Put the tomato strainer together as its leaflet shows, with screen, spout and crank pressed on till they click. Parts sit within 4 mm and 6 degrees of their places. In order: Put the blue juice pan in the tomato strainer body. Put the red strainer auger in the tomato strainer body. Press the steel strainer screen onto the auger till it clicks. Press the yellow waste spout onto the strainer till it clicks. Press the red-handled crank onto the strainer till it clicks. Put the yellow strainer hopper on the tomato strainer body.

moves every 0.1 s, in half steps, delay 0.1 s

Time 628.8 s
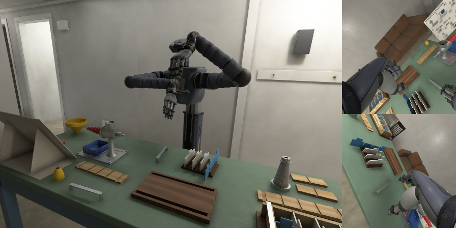C515 R507574507477596485513487402091t515493624i521597627m504601625r487601622l473597606e434530564 L515515471496600492561508579026t515474624i521432626m504433625r488432621l472430609e591514475

L495500502 B456497562
B461498556
B467498547
B473498538
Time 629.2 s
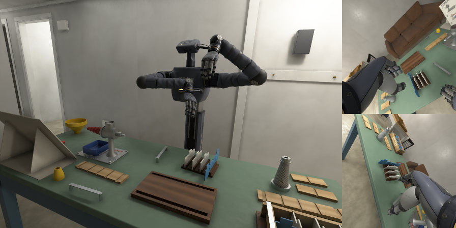C515 R537574518480596480531487406091t515493624i521597627m504601625r487601622l473597606e456530560 L551514484498600492546508589026t515474624i521432626m504433625r488432621l472430609e626514503

R495502497 L493502496 B480499529
B487499518
B494499509
R495502497 L493502496 B502499507
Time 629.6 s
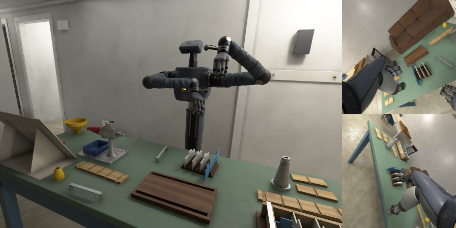C515 R548574524481596479538487408091t515493624i521597627m504601625r487601622l473597606e466530560 L565514491498600491539508592026t515474624i521432626m504433625r488432621l472430609e641514519

B510499515
B518500528
L503504495 B526500541
B533501551
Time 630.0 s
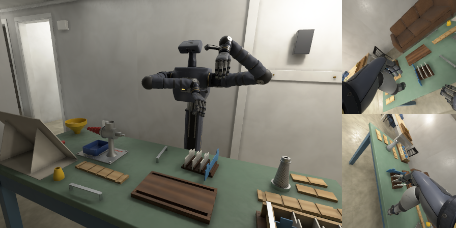C515 R550574519483596478542487410091t515493624i521597627m504601625r487601622l473597606e466530554 L568514487499600491535508593026t515474624i521432626m504433625r488432621l472430609e643514518

B539502561
R501502498 L501502498 B544503568
R503502499 B549503573
B553504577
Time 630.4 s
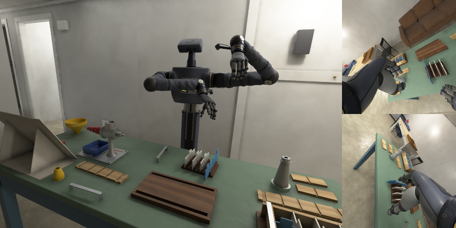C515 R563574504487596475557487419091t515493624i521597627m504601625r487601622l473597606e473530526 L586515475501600492518508598026t515474624i521432626m504433625r488432621l472430609e653514519

L503502499 B556505581
B557505583
B557505581
L502500501 B556505579
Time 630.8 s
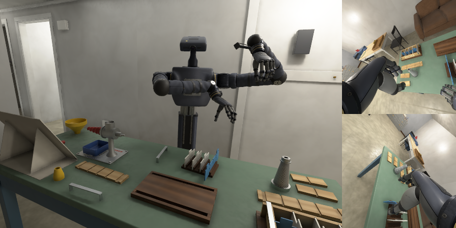C515 R584574487493596473574487434091t515493624i521597627m504601625r487601622l473597606e491530488 L613515464503600492494508600026t515474624i521432626m504433625r488432621l472430609e668514523

B554505575
B551505569
B546504562
B541503554
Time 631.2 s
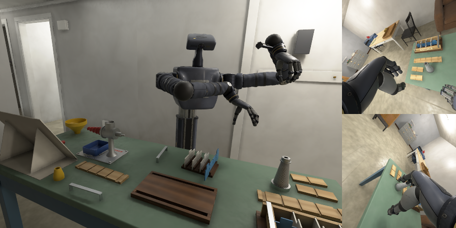C515 R607574475499596472587487453091t515493624i521597627m504601625r487601622l473597606e517530455 L641515460504600493472508596026t515474624i521432626m504433625r488432621l472430609e681514531

B535503545
L496498503 B528502537
B520502525
R496500503 B512502515
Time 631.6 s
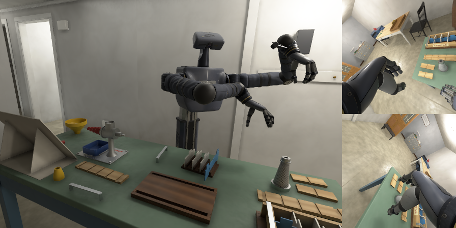C515 R621574471502596472593488464091t515493624i521597627m504601625r487601622l473597606e538530437 L657515460505600493460508591026t515474624i521432626m504433625r488432621l472430609e688514536

R495498502 L495498502
R495498502
hold
hold
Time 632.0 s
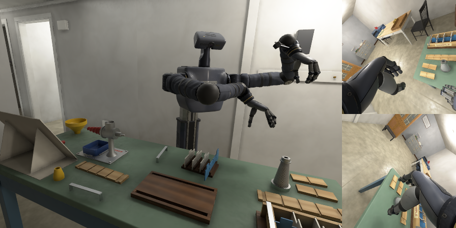C515 R623574470503596472593487466091t515493624i521597627m504601625r487601622l473597606e541530434 L659515460505600493458508591026t515474624i521432626m504433625r488432621l472430609e690514536

hold
R501502498
hold
hold
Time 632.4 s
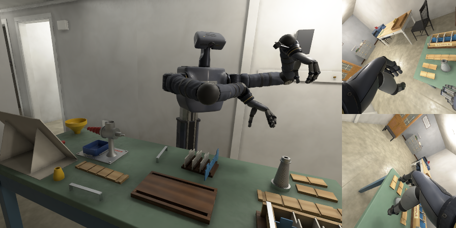C515 R624574470503596472593487467091t515493624i521597627m504601625r487601622l473597606e541530434 L660515460505600494458508590026t515474624i521432626m504433625r488432621l472430609e690514536

R496512482493506505500 B500500500
R496524459485512510500
R499534440480514512500e508514507
R503538429476516514500e508530507
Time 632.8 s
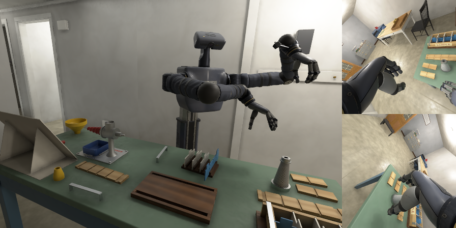C515 R623577464497594465592489462091t515493624i521597627m504601625r487601622l473597606e542529434 L659515460505600493458508590026t515474624i521432626m504433625r488432621l472430609e690514536

R507538422476518519500e516526512
R513536420476518519500e522532517
R519534417476518519500e526524519
R524536417478518520500e530528524
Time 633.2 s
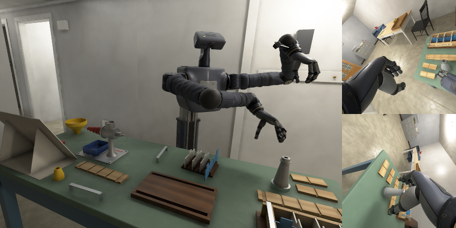C515 R624585446479585451587494452091t515493624i521597627m504601625r487601622l473597606e545536436 L659515460505600493458508590026t515474624i521432626m504433625r488432621l472430609e690514536

R526536416478518520500e536530529
R527538419479518521500e540522534
R522530432483514518500e541508532
R517524452488508514500e531508527
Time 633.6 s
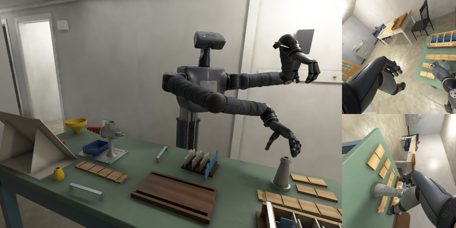C515 R628592430461573444581498442091t515493624i521597627m504601625r487601622l473597606e553541443 L659515460505600494458508590026t515474624i521432626m504433625r488432621l472430609e690514536

R510514474492504507500e514512517
R503506490e505512507
Re497508501
R500500500
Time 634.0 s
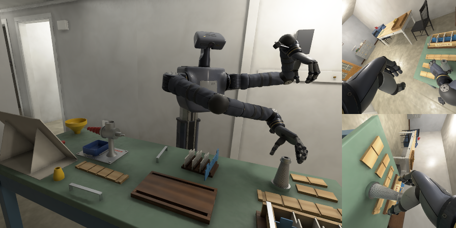C515 R630595423454567442578500438091t515493624i521597627m504601625r487601622l473597606e557543447 L659515460505600493458508590026t515474624i521432626m504433625r488432621l472430609e690514536

hold
hold
R493524487t500504500i500504499m500496500r500496500l500495502
R486546476t500505500i500503499m500495500
R481554473t500505500m500495500r500495500l500495502e480534495
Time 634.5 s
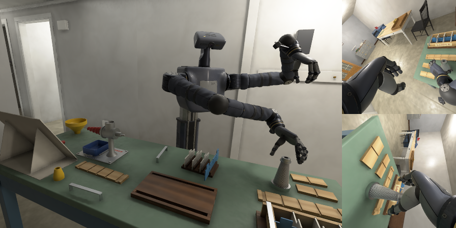C515 R630596422454567441579500438090t515494624i521597627m504600625r487601622l473596607e557544447 L659515460505600493458508590026t515474624i521432626m504433625r488432621l472430609e690514536

R481552473t500504500i500501499m500495500r500495500l499494501e476544498
R481548476t500505500m500495500r500495500l499496500e479538500
R483542481t500505500m500495500r500495500l499498500e485524498
R490524490t500504500i500509498m500495500r500495500l499502499e492512498
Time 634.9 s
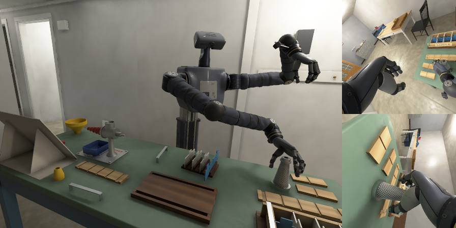C515 R626607417454567442578500438080t515500624i521596627m504595625r487595622l473586610e552552446 L659515460505600494458508590026t515474624i521432626m504433625r488432621l472430609e690514536

R496508495t500504500m500495500r500495500l499503498
Rt500504500m500495500r500495500l499508498
R500500500t500504500m500495500r500495500
Rt500504500m500495500r500495500
